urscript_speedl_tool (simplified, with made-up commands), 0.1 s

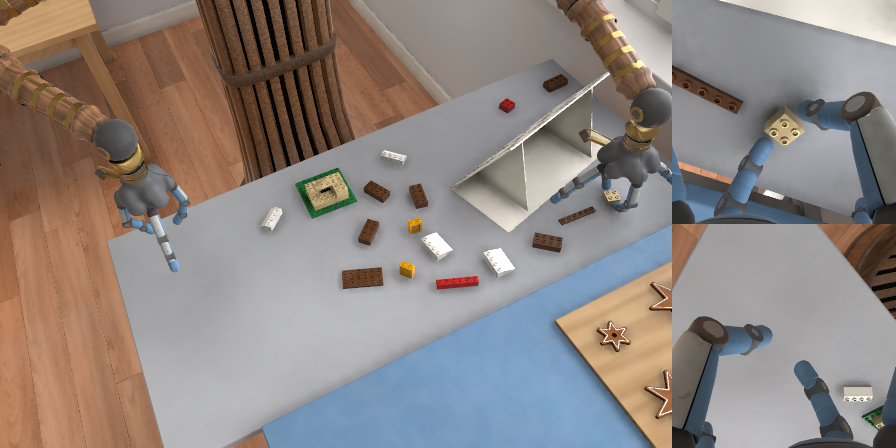R -513 1074 813, 0 100 0, 93 0 38, 41, tips 0 -30 179, 146 0 157, 0 30 179, -146 0 157. L 570 1173 898, 0 100 0, -13 0 99, 44, tips 0 32 179, 146 0 157, 0 -32 179, -146 0 157. Base. Camera 1197, -8 81 59, 100 9 0

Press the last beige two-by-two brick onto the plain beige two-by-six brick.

right: speedl(in_tool([0.000, 0.000, 0.000, 0.00, 0.00, 0.00]), a=5)
right: rq_move(201)
right: set_thumb([0.000, 0.000, 0.000])
right: set_index([0.000, 0.000, 0.000])
right: set_middle([0.000, 0.000, 0.000])
right: set_ring([0.000, 0.000, 0.000])
left: speedl(in_tool([0.000, 0.000, 0.000, 0.00, 0.00, 0.00]), a=5)
left: rq_move(200)
left: set_thumb([0.000, -0.031, 0.000])
left: set_index([0.000, 0.000, 0.000])
left: set_middle([0.000, 0.026, -0.001])
left: set_ring([0.000, 0.000, 0.000])
set_base([0.000, 0.000, 0.00])
